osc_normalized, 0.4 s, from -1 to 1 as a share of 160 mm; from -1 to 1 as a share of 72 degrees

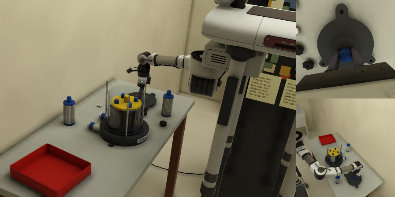R 671 -416 46, 1 0 -100, 32 -95 1, 35. Base. Camera -6 1224 880, 32 -84 -43, -91 -40 9

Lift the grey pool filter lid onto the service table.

[0.000, 0.000, -0.013, 0.000, 0.000, 0.000, -0.06, 0.000, 0.000, 0.000]
